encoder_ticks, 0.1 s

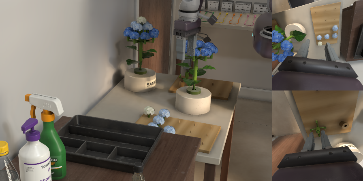R joints 14 52 33 79 0 16 -14, 441 -283 806, -1 0 -100, 0 100 0, 26. L joints -1 10 33 113 2 24 -23, 364 178 999, 0 -2 -100, 38 92 -2, 54. Torso joints 784. Base. Camera 88 1640 1446, 28 -89 -37, -95 -30 2
2205,2645,2423,2949,2046,2226,1893,26,2034,2158,2427,3333,2076,2323,1782,54,784,0,0,2048

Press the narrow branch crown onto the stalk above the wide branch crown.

2205,2646,2422,2949,2045,2227,1894,26,2131,2213,2441,3291,2058,2292,1760,54,784,0,0,2048
